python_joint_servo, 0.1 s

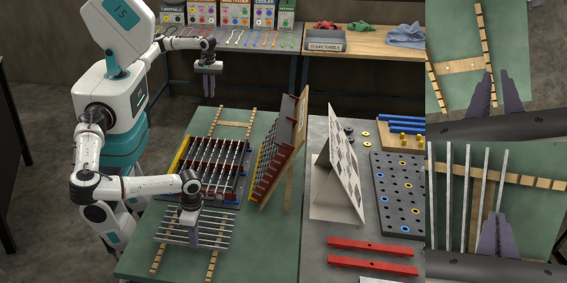R joints 83 76 -93 102 -94 81 31, 419 -426 33, 0 -1 -100, -8 -100 1, 4. L joints 93 87 -80 116 96 -102 116, 350 420 162, 0 0 -100, -100 7 0, 18. Torso joints 368. Base. Camera 643 -1403 1082, -13 83 -54, 99 14 -2
right.servo_j([1.449, 1.327, -1.621, 1.779, -1.643, 1.412, 0.535])
right.gripper.move(0.004)
left.servo_j([1.622, 1.518, -1.395, 2.032, 1.673, -1.772, 2.020])
left.gripper.move(0.018)
torso.move(0.368)
base.move(0.000, 0.000, 0.000)

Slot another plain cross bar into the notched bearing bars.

right.servo_j([1.498, 1.334, -1.576, 1.799, -1.612, 1.501, 0.544])
right.gripper.move(0.000)
